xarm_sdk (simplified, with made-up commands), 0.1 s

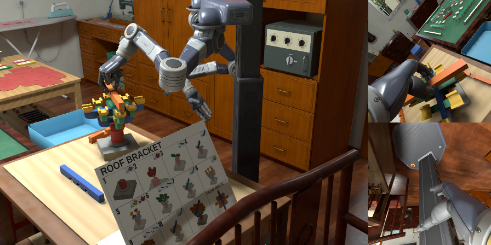R 85 -81 832, -42 90 -13, -31 -27 -91, 96, tips 15 -12 123, 21 106 124, 4 106 125, -13 107 122, -28 104 102. L 474 233 1074, 1 0 -100, -94 -33 0, 14, tips 15 -32 124, 23 -61 125, 6 -61 125, -10 -42 56, -22 -42 51. Base. Camera 244 1829 1606, -3 -92 -40, -100 5 -3
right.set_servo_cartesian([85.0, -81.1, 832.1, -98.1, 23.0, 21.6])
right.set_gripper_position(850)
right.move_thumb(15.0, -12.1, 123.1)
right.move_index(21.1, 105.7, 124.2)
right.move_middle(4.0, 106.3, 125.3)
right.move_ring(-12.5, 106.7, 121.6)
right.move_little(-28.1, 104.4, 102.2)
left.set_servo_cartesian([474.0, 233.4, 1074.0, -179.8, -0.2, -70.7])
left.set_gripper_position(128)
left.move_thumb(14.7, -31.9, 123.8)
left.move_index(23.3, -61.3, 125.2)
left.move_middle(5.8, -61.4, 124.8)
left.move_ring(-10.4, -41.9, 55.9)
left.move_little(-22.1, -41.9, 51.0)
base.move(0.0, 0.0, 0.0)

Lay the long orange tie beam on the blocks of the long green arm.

right.set_servo_cartesian([84.9, -81.1, 832.0, -98.1, 23.0, 21.6])
right.move_thumb(14.9, -12.0, 123.1)
left.set_servo_cartesian([473.7, 233.1, 1070.7, -179.8, -0.1, -70.7])
left.set_gripper_position(0)
left.move_thumb(17.0, -54.9, 115.5)
left.move_index(21.8, -49.4, 120.8)
left.move_middle(5.4, -50.6, 119.6)
left.move_ring(-10.6, -42.1, 55.8)
left.move_little(-21.7, -41.9, 50.8)
